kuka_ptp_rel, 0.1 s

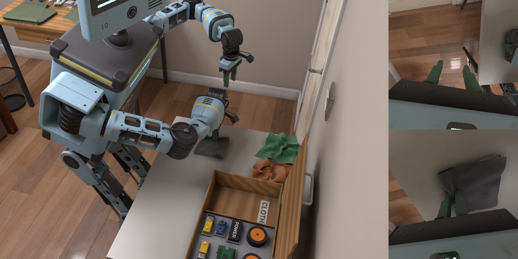R joints 90 -11 -93 73 67 -87 88, 397 136 18, 0 -4 -100, -4 -100 4, 12. L joints 109 75 -91 122 86 -86 28, 403 360 155, 1 0 -100, -33 -94 0, 48. Torso joints 437. Base. Camera 643 -932 1096, -22 69 -69, 96 29 -2

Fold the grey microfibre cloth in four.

R: PTP_REL {A1 0.32, A2 0.26, A3 0.48, A4 0.55, A5 0.41, A6 -0.65, A7 0.06}
R: GRIP(6.7)
